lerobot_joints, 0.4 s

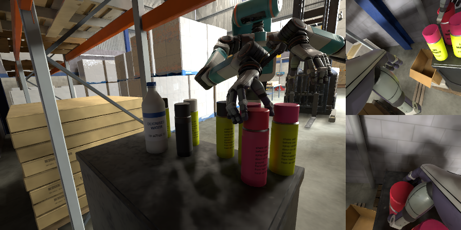R joints 48 31 -36 76 11 -75 97, 704 -315 192, 46 21 -86, 42 -91 0, 84, tips 15 -2 122, 21 97 121, 4 97 123, -12 98 120, -28 96 101. L joints 69 13 -71 102 35 -99 73, 517 -65 256, 0 0 -100, -100 0 0, 93, tips 15 10 122, 21 -103 119, 4 -105 123, -13 -106 119, -28 -101 98. Torso joints 680. Camera 1119 -516 294, -98 -3 -21, -2 100 -7
{"right_j1.pos": 48.1, "right_j2.pos": 31.4, "right_j3.pos": -36.0, "right_j4.pos": 75.8, "right_j5.pos": 11.0, "right_j6.pos": -75.3, "right_j7.pos": 97.2, "right_grip.pos": 90, "right_thumb_x.pos": 14.7, "right_thumb_y.pos": -1.9, "right_thumb_z.pos": 122.0, "right_index_x.pos": 21.2, "right_index_y.pos": 96.6, "right_index_z.pos": 121.2, "right_middle_x.pos": 4.0, "right_middle_y.pos": 96.8, "right_middle_z.pos": 122.9, "right_ring_x.pos": -12.4, "right_ring_y.pos": 97.6, "right_ring_z.pos": 119.6, "right_little_x.pos": -28.3, "right_little_y.pos": 96.1, "right_little_z.pos": 101.3, "left_j1.pos": 68.9, "left_j2.pos": 13.5, "left_j3.pos": -70.6, "left_j4.pos": 102.1, "left_j5.pos": 34.8, "left_j6.pos": -99.3, "left_j7.pos": 73.4, "left_grip.pos": 100, "left_thumb_x.pos": 15.0, "left_thumb_y.pos": 9.7, "left_thumb_z.pos": 122.0, "left_index_x.pos": 21.3, "left_index_y.pos": -103.4, "left_index_z.pos": 119.1, "left_middle_x.pos": 4.0, "left_middle_y.pos": -104.9, "left_middle_z.pos": 122.9, "left_ring_x.pos": -12.6, "left_ring_y.pos": -105.6, "left_ring_z.pos": 119.4, "left_little_x.pos": -28.4, "left_little_y.pos": -101.5, "left_little_z.pos": 98.4, "t1.pos": 679.7}

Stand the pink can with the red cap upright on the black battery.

{"right_j1.pos": 48.1, "right_j2.pos": 31.4, "right_j3.pos": -35.9, "right_j4.pos": 76.1, "right_j5.pos": 11.0, "right_j6.pos": -75.5, "right_j7.pos": 97.2, "right_grip.pos": 87, "right_thumb_x.pos": 14.7, "right_thumb_y.pos": 0.1, "right_thumb_z.pos": 122.0, "right_index_x.pos": 21.2, "right_index_y.pos": 94.6, "right_index_z.pos": 121.2, "right_middle_x.pos": 4.0, "right_middle_y.pos": 94.8, "right_middle_z.pos": 122.9, "right_ring_x.pos": -12.4, "right_ring_y.pos": 96.6, "right_ring_z.pos": 119.6, "right_little_x.pos": -28.3, "right_little_y.pos": 95.1, "right_little_z.pos": 102.3, "left_j1.pos": 68.9, "left_j2.pos": 13.5, "left_j3.pos": -70.6, "left_j4.pos": 102.1, "left_j5.pos": 34.8, "left_j6.pos": -99.3, "left_j7.pos": 73.4, "left_grip.pos": 100, "left_thumb_x.pos": 15.0, "left_thumb_y.pos": 9.7, "left_thumb_z.pos": 122.0, "left_index_x.pos": 21.3, "left_index_y.pos": -103.4, "left_index_z.pos": 119.1, "left_middle_x.pos": 4.0, "left_middle_y.pos": -104.9, "left_middle_z.pos": 122.9, "left_ring_x.pos": -12.6, "left_ring_y.pos": -105.6, "left_ring_z.pos": 119.4, "left_little_x.pos": -28.4, "left_little_y.pos": -101.5, "left_little_z.pos": 98.4, "t1.pos": 679.7}
